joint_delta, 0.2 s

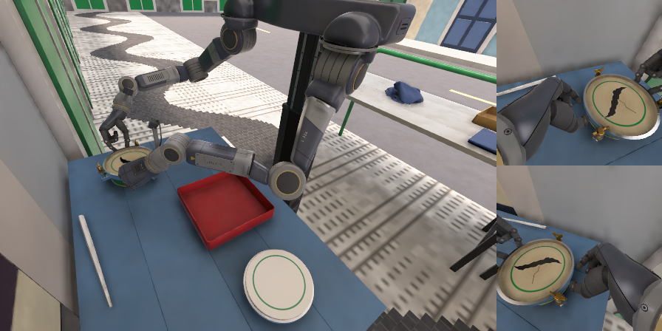R joints 73 55 -84 71 94 -50 -8, 546 -310 63, -2 56 -83, 100 4 0, 16, tips 15 25 125, 15 68 125, 6 44 74, -10 41 66, -21 39 60. L joints 9 39 -60 73 30 -45 55, 551 -117 62, -7 -58 -81, -99 10 0, 15, tips 15 -25 125, 15 -68 125, 6 -43 74, -10 -41 66, -22 -39 59. Torso joints 650. Base. Camera 624 513 577, -51 -58 -64, -78 62 7

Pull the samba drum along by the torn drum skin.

R495479497476500511470499t500500500i500499500m500500501r500500500l500500500 L497488494472497534493501t500500500i500500500m500500500r500501500l500500500
